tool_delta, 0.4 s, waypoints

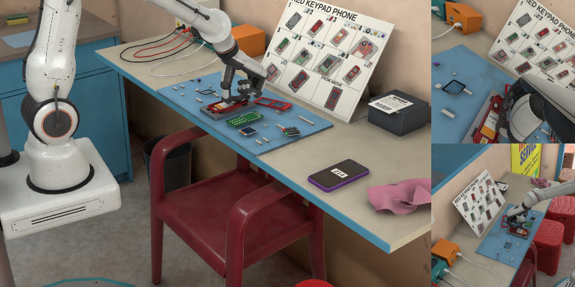R 52 765 1594, -13 99 -3, 82 12 56, 0, tips 24 53 156, 27 77 157, 9 62 97, -14 58 86, -30 57 78. Base. Camera 791, -1 49 87, 100 2 0

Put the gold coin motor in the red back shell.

R500500504501499500500t500504498i500496499m500500501r500500500l501500500 B500500500
